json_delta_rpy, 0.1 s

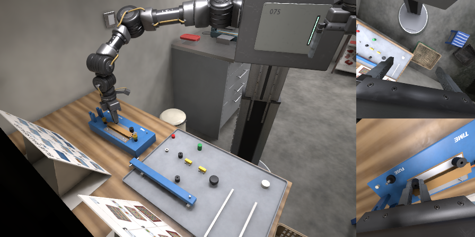R 355 -687 88, 1 0 -100, 57 82 0, 18. L 296 113 466, 0 0 -100, 0 100 0, 110. Camera 991 -151 714, -73 -24 -64, -30 95 -2

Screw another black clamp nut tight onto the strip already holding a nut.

{"right": {"position": {"x": 0.2, "y": 0.1, "z": 0.0}, "rotation": {"roll": 0.1, "pitch": 0.1, "yaw": -10.9}, "grip": 0.00}, "left": {"position": {"x": 0.0, "y": 0.1, "z": 0.0}}}
